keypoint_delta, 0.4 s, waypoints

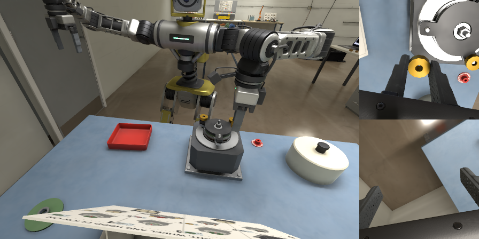R -469 167 757, 0 100 0, 89 0 -45, 110. L 169 278 381, -1 100 0, 30 0 95, 28. Base. Camera 498, 1 57 82, 100 -2 0

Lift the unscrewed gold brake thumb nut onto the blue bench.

R500500500 L577519466522501473481501526 B500500500
